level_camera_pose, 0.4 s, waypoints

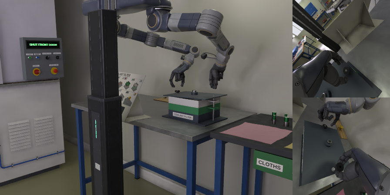R 379 200 1497, 0 100 0, -5 0 100, 23, tips 15 25 125, 24 64 126, 6 64 125, -10 43 56, -22 42 51. L 196 217 1696, 0 100 0, 92 0 39, 47, tips 15 -16 124, 24 -78 126, 6 -78 125, -10 -40 66, -21 -39 60. Base. Camera 1270, 0 17 99, 100 1 0
R595550624500600500495500600023t500500500i500500500m500500500r500500500l500500500 L549554674500600500592500539047t500500500i500500500m500500500r500500500l500500500 B500500500

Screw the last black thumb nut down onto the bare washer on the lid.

R595550624500600500495500600008t502516496i498489497m500497499r500499501l501500501 L549555674500600500595500531047
